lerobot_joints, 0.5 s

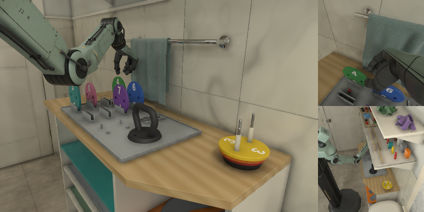R joints -50 44 74 -4 -74 43, 575 626 198, -11 42 -90, 97 26 0, 26, tips 19 33 149, 31 79 150, 8 78 150, -13 49 79. Torso joints 579. Base. Camera 225 -427 345, 45 84 -29, 88 -47 1
{"j1.pos": -49.8, "j2.pos": 44.3, "j3.pos": 74.0, "j4.pos": -3.6, "j5.pos": -74.4, "j6.pos": 43.1, "grip.pos": 23, "thumb_x.pos": 19.4, "thumb_y.pos": 33.4, "thumb_z.pos": 148.5, "index_x.pos": 31.0, "index_y.pos": 78.5, "index_z.pos": 150.2, "middle_x.pos": 8.4, "middle_y.pos": 78.4, "middle_z.pos": 150.1, "ring_x.pos": -13.4, "ring_y.pos": 48.6, "ring_z.pos": 79.3, "t1.pos": 578.6, "forward.pos": 0.0, "left.pos": 0.0, "turn_left.pos": 0.0}

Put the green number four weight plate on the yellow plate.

{"j1.pos": -53.1, "j2.pos": 46.6, "j3.pos": 62.7, "j4.pos": -9.6, "j5.pos": -62.0, "j6.pos": 54.3, "grip.pos": 22, "thumb_x.pos": 19.6, "thumb_y.pos": 33.4, "thumb_z.pos": 148.5, "index_x.pos": 31.0, "index_y.pos": 78.5, "index_z.pos": 150.2, "middle_x.pos": 8.4, "middle_y.pos": 78.4, "middle_z.pos": 150.2, "ring_x.pos": -13.4, "ring_y.pos": 48.7, "ring_z.pos": 79.1, "t1.pos": 578.6, "forward.pos": 0.1, "left.pos": 0.0, "turn_left.pos": 0.0}
